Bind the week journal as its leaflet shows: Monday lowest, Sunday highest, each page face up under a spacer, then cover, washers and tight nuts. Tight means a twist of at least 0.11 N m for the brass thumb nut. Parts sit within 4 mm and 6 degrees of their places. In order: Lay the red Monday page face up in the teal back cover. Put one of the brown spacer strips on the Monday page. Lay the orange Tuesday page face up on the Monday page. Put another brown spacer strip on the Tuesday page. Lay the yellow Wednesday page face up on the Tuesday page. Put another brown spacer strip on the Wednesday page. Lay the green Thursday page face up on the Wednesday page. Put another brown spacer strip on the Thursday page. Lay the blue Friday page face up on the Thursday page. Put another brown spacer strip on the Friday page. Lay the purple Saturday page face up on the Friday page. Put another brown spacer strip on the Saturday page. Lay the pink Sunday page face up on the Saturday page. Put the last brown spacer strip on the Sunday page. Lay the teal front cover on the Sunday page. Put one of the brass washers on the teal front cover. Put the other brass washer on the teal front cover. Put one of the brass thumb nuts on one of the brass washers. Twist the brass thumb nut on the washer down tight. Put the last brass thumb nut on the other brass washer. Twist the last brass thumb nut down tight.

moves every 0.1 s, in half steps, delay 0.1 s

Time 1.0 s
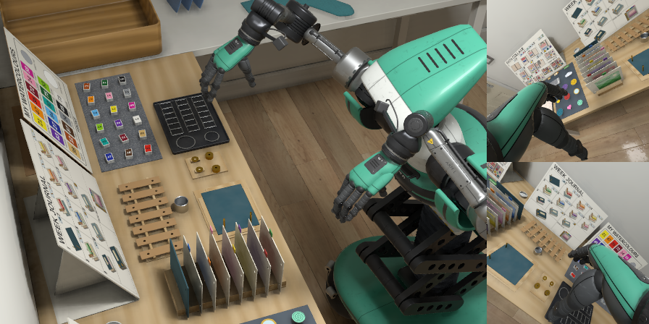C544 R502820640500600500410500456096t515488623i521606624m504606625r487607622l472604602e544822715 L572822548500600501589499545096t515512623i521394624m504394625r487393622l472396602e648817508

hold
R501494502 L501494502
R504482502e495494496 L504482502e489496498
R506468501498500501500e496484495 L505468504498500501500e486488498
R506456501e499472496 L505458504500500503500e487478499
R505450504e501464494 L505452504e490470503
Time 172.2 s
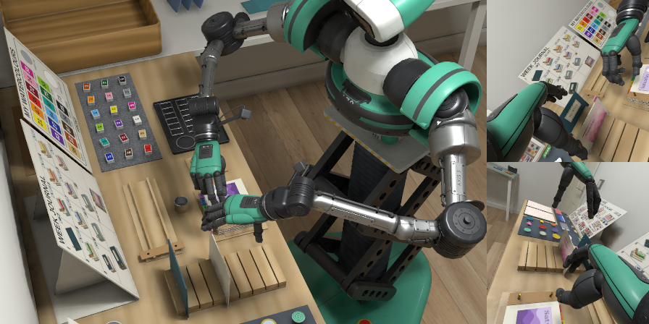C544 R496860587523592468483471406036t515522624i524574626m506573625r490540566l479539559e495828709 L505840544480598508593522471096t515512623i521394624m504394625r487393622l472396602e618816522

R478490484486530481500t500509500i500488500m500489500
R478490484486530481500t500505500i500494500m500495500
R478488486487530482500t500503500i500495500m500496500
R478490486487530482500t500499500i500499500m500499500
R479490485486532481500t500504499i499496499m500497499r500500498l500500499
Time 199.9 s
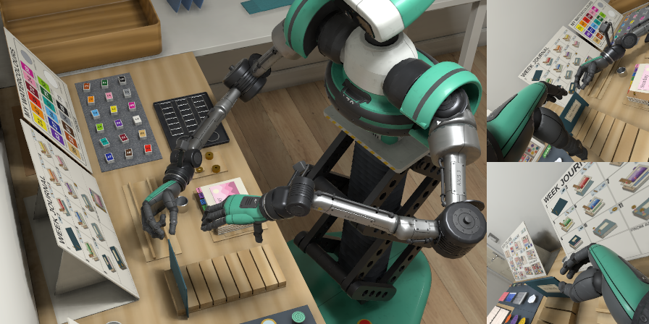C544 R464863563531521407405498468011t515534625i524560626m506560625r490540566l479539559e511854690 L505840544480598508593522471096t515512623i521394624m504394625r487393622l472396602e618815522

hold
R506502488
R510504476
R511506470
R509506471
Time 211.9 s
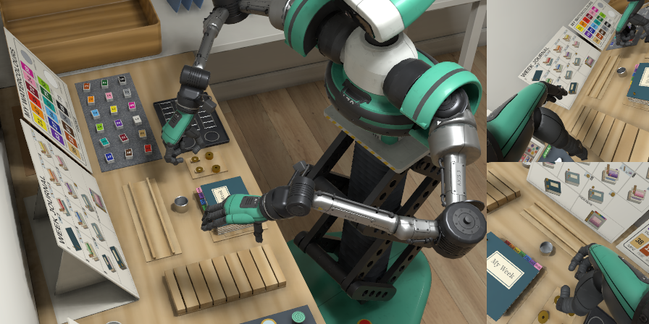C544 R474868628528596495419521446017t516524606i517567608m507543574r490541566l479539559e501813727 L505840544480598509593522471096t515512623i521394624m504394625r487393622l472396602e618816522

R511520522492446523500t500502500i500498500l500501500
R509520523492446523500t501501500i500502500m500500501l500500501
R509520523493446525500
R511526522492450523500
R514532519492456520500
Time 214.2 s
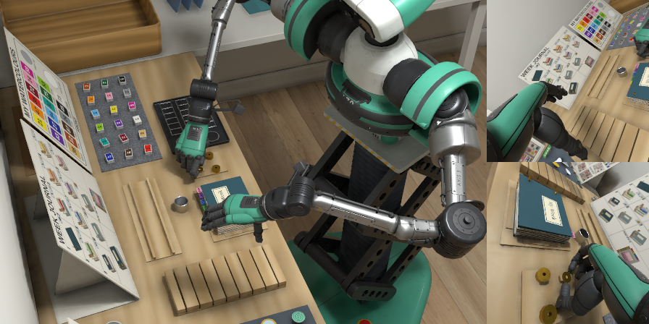C544 R479889637498600496473496404013t517527606i517567607m506543574r490541566l479539560e505802734 L505840544480598508593522471096t515512623i521394624m504394625r487393622l472396602e618816522

Rt500503499i500498499m500500498r500500498l500500498
Rt500501500i500497500m499500500r501500500l500500499
hold
Rt500502501m500500501r500500501l501500501
Rt500499500i500499500
Rt501502499i501498499m500500499r500500499l500500499
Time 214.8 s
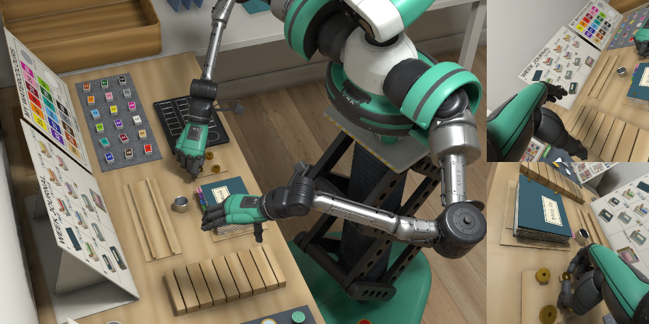C544 R479888637498600496473496404005t517532606i518562608m506543574r490540566l479539559e505802734 L505840544480598508593522471096t515512623i521394624m504394625r487393622l472396602e618816522

Rt501503498i501497498m500500497r500500497l500500497
Ri501496498
Rt500504499m500500497r500500497l501501497
R500498500m500500497r500500497
R502484499m500500497l501501498
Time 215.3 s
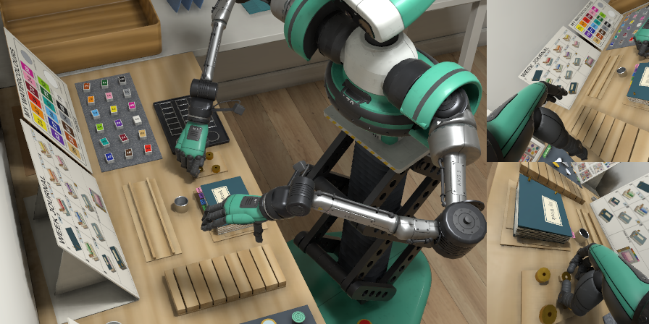C544 R479889637498600496473496404005t518532606i518561607m506543571r490540563l479539556e505802734 L505840544480598508593522471096t515512623i521394624m504394625r487393622l472396602e618816522

R503466493m500500497r500500497l500500498
R507450475500498500500
R513444453500494500500m500500497r500501497l500501498
R524458434500484500500
R527476421500474500500e480582462
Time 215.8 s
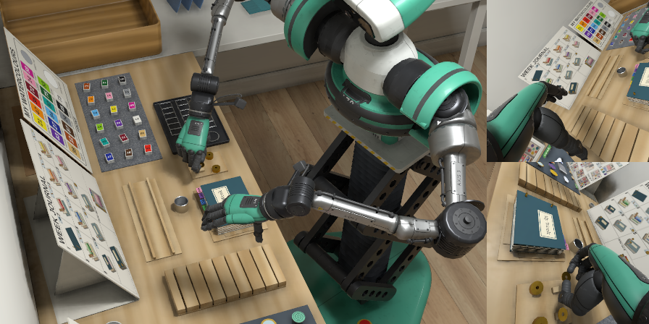C544 R481879632498600496475496403005t518532606i518561607m506543567r490540559l479540553e505802734 L505839544479598508593522471096t515512623i521394624m504394625r487393622l472396602e618816522

R528488416500468500500m500501499r499501499
R528494416500466500500
R529498417500464500500
R529498417498464501500
R529498417498466501500
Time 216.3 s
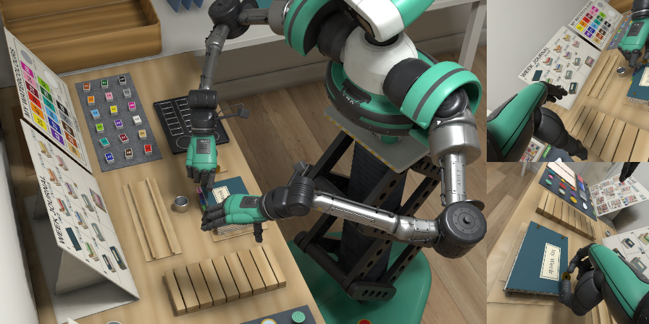C544 R488876610499600496504496400005t518532606i518561607m506544565r490542558l479541552e499825719 L505840544480598508593522471096t515512623i521394624m504394625r487393622l472396602e618815522

R527498418500468500500
R526502427500472500500
R523506436499480498500
R516512454497490500500
R511514470
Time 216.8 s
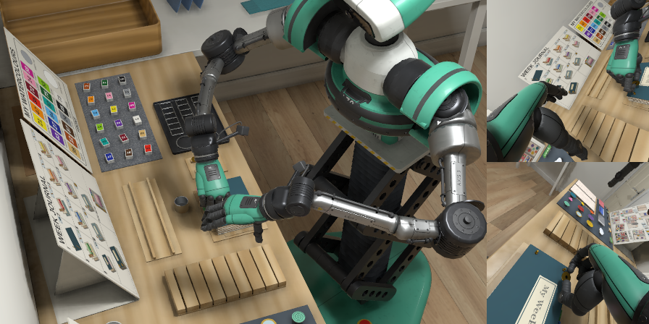C544 R495877590500600496531496405005t518532606i518561607m506544565r490542558l479541552e496836696 L505840544480598508593522471096t515512623i521394624m504394625r487393622l472396602e618815522

R507508485
R502502496500500500500
R500500500
hold
hold
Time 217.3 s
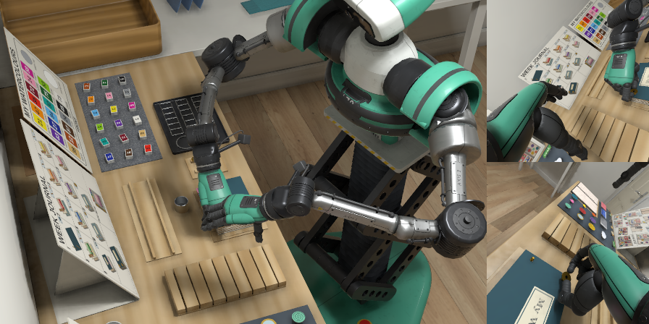C544 R496879586500600495532496405005t518532606i518561607m506544565r490542558l479541552e496838692 L505840544480598508593522471096t515512623i521394624m504394625r487393622l472396602e618815522

R500504500
R500508500
R500510500
R500508500
hold
hold
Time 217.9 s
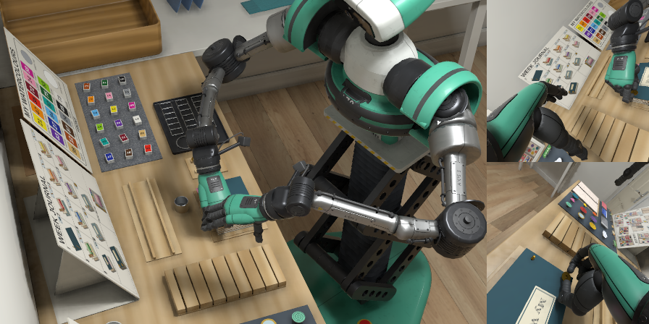C544 R496881585500600495532495405005t518532606i518561607m506544565r490542558l479541552e496839692 L505840544480598508593522471096t515512623i521394624m504394625r487393622l472396602e618815522

hold
R501506502
R501510502
hold
R500502500
hold
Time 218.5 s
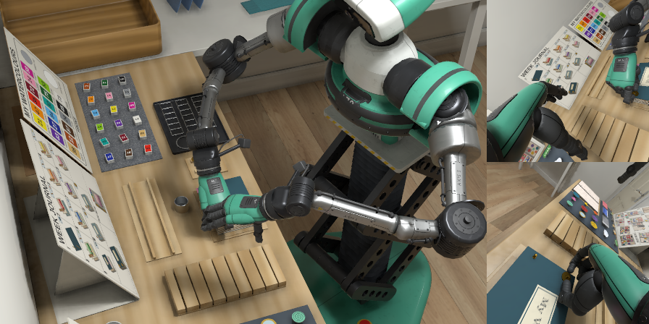C544 R496882586500600495532496405005t518532606i518561607m506544565r490542558l479541552e497839692 L505840544480598508593522471096t515512623i521394624m504394625r487393622l472396602e618815522

hold
R500498500t500503498i500497499
Rt500501500i500499500
R500496500t500499500i500501500
R500494500t500498500
R500482500t500497501i500503500
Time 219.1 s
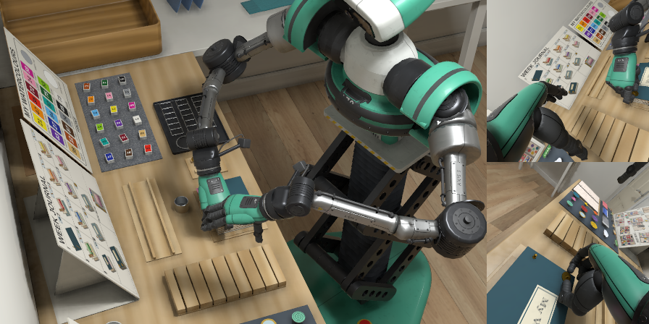C544 R496882585500600495532496405005t518532606i518561608m506544565r490542558l479541552e497839692 L505840544480598508593522471096t515512623i521394624m504394625r487393622l472396602e618815522

R500470500t500494501i500505500m500499503r500500502l500499502
R500468500i499505500m500500506r500499504l500500503
R500472500t500497499m500500506l500499503
R500480500m500500506l500500503
Rr500500502
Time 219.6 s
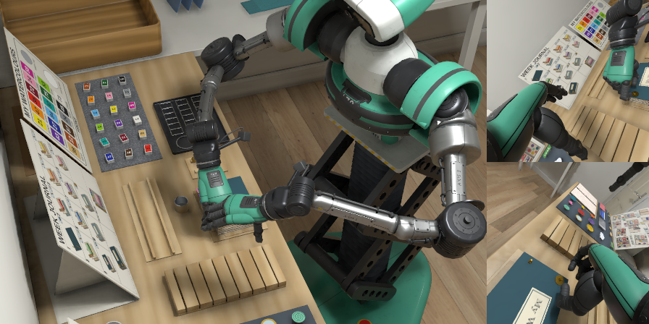C544 R496875585500600495532495405014t518526607i518567608m506544570r490541561l478541555e495837692 L505840544480598508593522471096t515512623i521394624m504394625r487393622l472396602e618815522

Rm500500503r500500502l500500502
Rr500500502
R498500504r500500502l500500501
R492500523r500500502l501500501
R484500549
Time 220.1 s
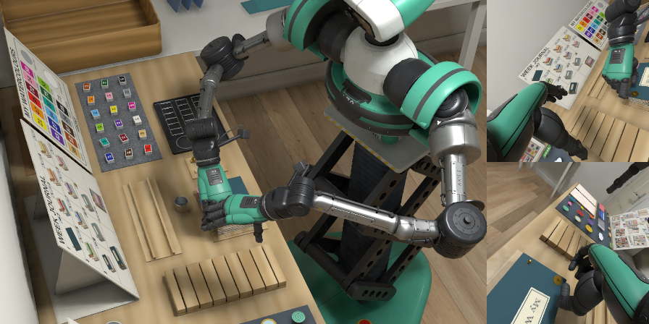C544 R496874586500600495532495405014t518526606i517568608m506544574r490541564l478540558e495837692 L505840544480598509593522471096t515512623i521394624m504394625r487393622l472396602e618815522

R475502575r500500501
R468502592r500499501l500499501
R467504601
R465504602e514440588
R465504602e515430583
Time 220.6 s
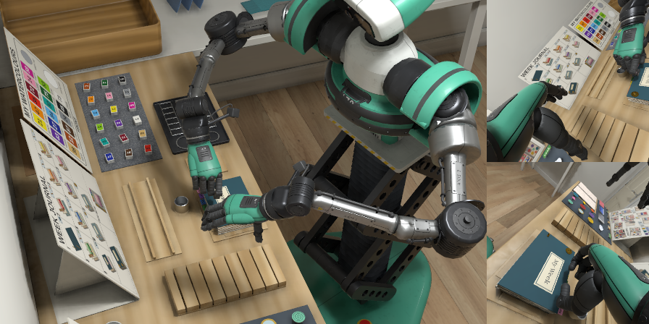C544 R489875609500600495532495405014t518526606i517568608m506544574r490540566l478539559e497829711 L505840544479597509593522471096t515512623i521394624m504394625r487393622l472396602e618815522

R465504602
R467506601
R466508596
R471518586
R476526572
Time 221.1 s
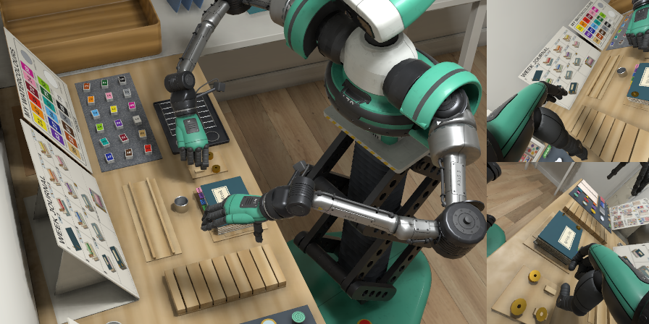C544 R480877635500600495532495405014t518526606i517568608m506544574r490540566l478539559e503809730 L505839544479597509593522471096t515512623i521394624m504394625r487393622l472396602e618816522

R481528558
R486526545
R493516525
R499504508501500502500
hold
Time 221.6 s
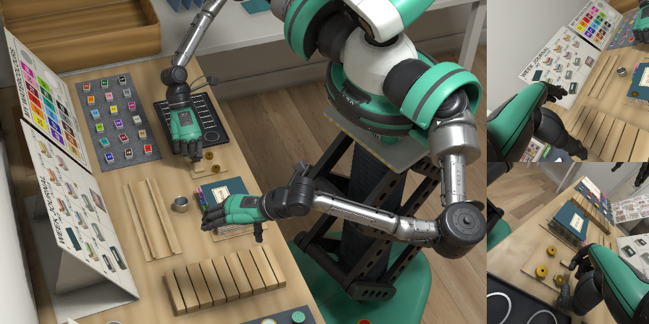C544 R476883647500600495532495405014t518526606i517568608m506544574r490540566l478539559e505800734 L505840544480598508593522471096t515512623i521394624m504394625r487393622l472396602e618816522

hold
hold
hold
R499514498
R500528497
R502530499
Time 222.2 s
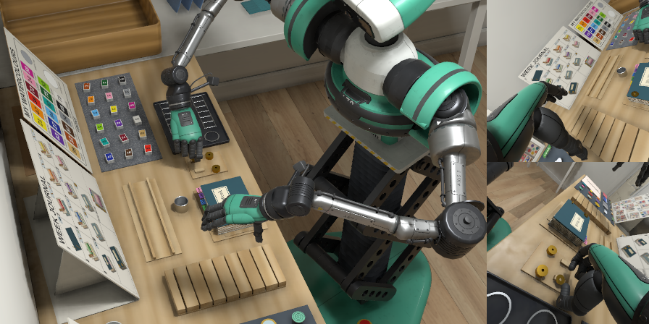C544 R476884647500600496532496405014t518526606i517568608m506544574r490540566l478539559e505801734 L505839544479598508593522471096t515512623i521394624m504394625r487393622l472396602e617816522

R500522500
R501512502
hold
hold
hold
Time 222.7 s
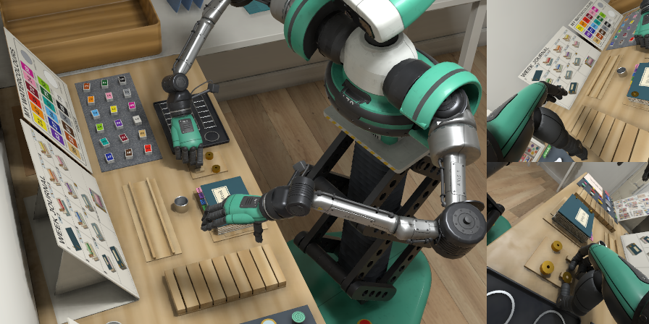C544 R476889647500600496532496405014t518526606i517568608m506544574r490540566l478539559e505804733 L505840544480598508593522471096t515512623i521394624m504394625r487393622l472396602e617816522

Rt500505500i501495500
Rt500510500
Ri500495500
Rt500501500i500495500
Rt500495499i500498499
Rt500498499i501496498m500500498r500501498l501500498
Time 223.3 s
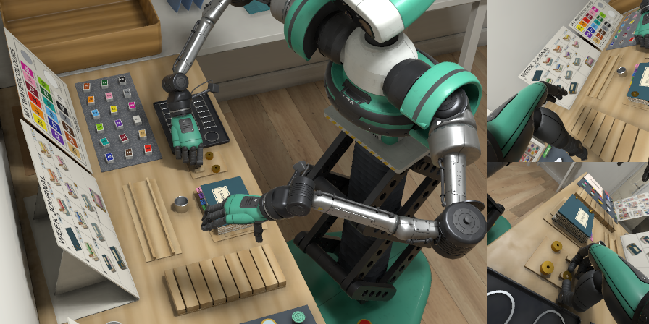C544 R476889647500600496532496405005t517533607i518564608m506544574r490540566l478539559e505804733 L505840544479598508593522471096t515512623i521394624m504394625r487393622l472396602e618816522

Rt500501498m500500497r500500497
Rt500503499i500496499m500500497l501501497
R500488500m500500497r500500497
R502470496t500502500m500500497r500500497l500500498
R510454480t500503499i501495498m500500497l500500498
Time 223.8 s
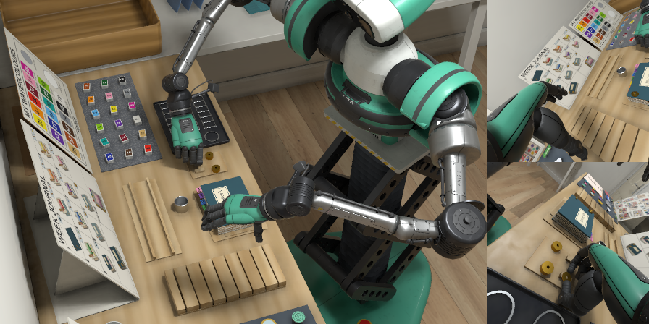C544 R476888647500600496532496405006t517531606i518561607m506544571r490540563l479540557e505804733 L505840544480598508593522471096t515512623i521394624m504394625r487393622l472396602e618816522

R525444460m500500497r500500497l500500498
R541450438
R553470422m500500497r500501498l500501498
R557488415499500498500
R557494412
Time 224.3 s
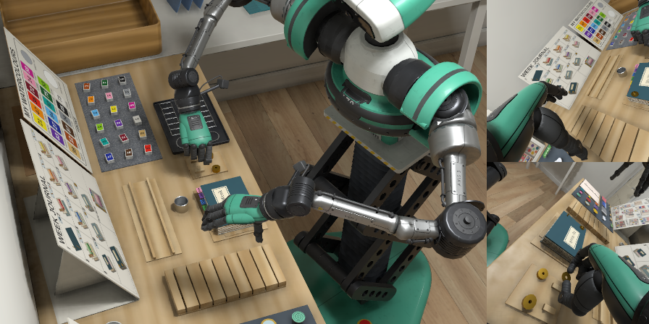C544 R483877636499600496532496405005t518532606i518561608m506544567r490540559l478540554e504806732 L505839544479598508593522471096t515512623i521394624m504394625r487393622l472396602e618816522

R559496411m500501499r500501499
R562498411e483572438
R562498411
R560496412
R558500416
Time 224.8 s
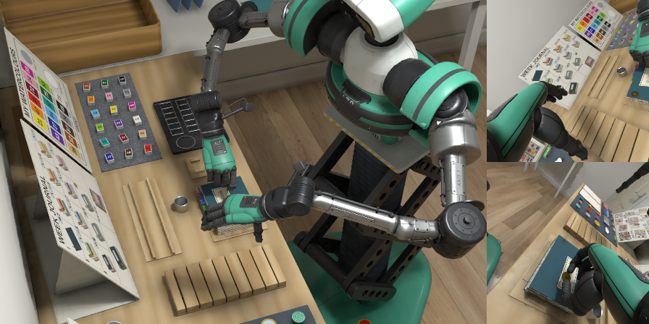C544 R500876610500600496532496405006t518532606i518561608m506545564r490541558l478541553e499827717 L505839544480598508593522471096t515512623i521394624m504394625r487393622l472396602e617816522

R552504425
R543508440
R530514459
R517512475
hold
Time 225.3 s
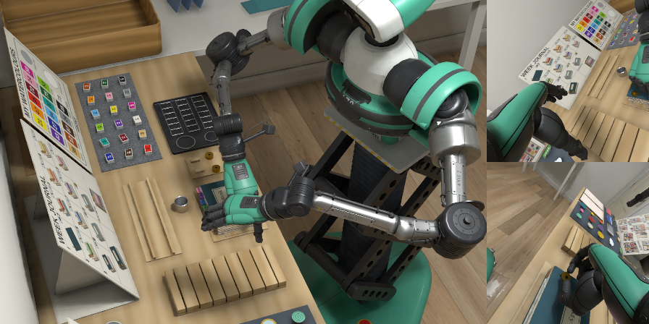C544 R512878592500600496532496405006t518532606i518561608m506545564r490541558l478541553e499840699 L505840544480598508593522471096t515512623i521394624m504394625r487393622l472396602e618816522

R502502499
hold
hold
R501504502
R501508502
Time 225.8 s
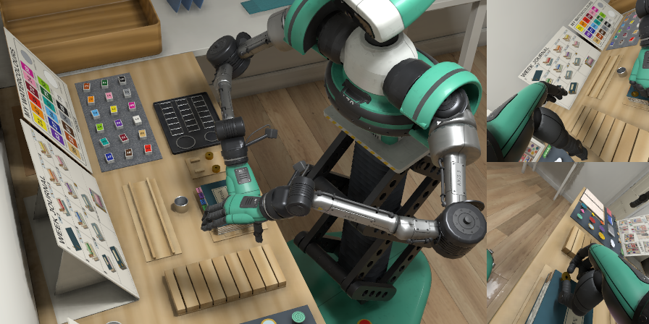C544 R513879591500600495532495405006t518532606i518561608m506545564r490541558l478541553e499840698 L505840544480598508593522471096t515512623i521394624m504394625r487393622l472396602e618816522

R500510500
R500508500
hold
R500500500
hold
